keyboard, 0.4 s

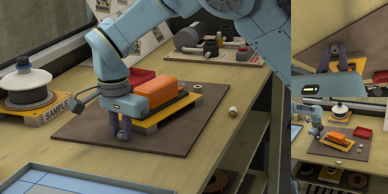R -87 443 907, 0 100 1, -78 -1 63, 22. Camera 1331, -2 38 93, 100 6 0

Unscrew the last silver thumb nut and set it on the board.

> z15
